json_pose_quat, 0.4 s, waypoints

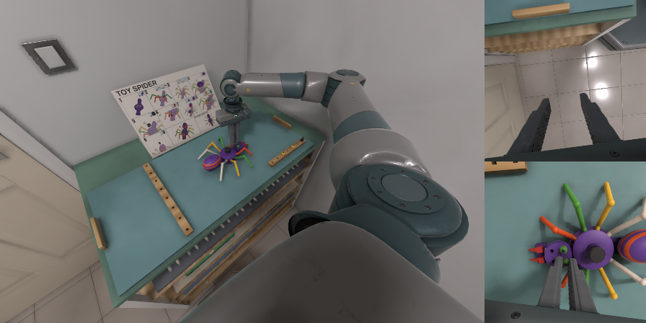R 577 -380 866, 0 0 -100, 19 98 0, 11. L 510 363 928, 0 -1 -100, -100 -6 0, 50. Base. Head -39 49. Camera 115 -49 1387, 51 -41 -76, -63 -78 0
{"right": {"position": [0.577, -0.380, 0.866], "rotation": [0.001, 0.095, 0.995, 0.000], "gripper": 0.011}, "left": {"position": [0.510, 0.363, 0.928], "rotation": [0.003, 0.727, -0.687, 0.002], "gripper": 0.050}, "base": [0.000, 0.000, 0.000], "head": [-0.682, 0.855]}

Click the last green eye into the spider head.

{"right": {"position": [0.577, -0.380, 0.858], "gripper": 0.000}, "head": [-0.679, 0.856]}
